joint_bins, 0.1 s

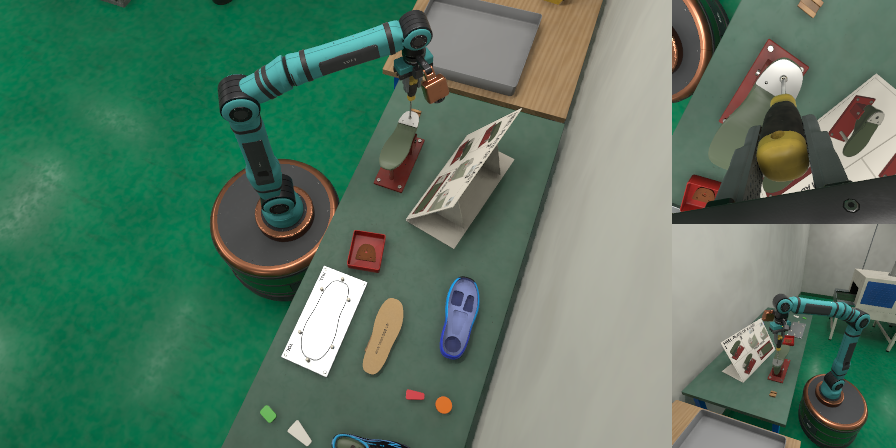R joints -28 -4 86 -1 98 77, 537 253 319, 1 -1 -100, 75 66 1, 31. Base. Camera 750 -811 1588, -21 38 -90, 95 31 -9

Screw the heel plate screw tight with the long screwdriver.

128 128 128 128 129 154 50 128 128 128
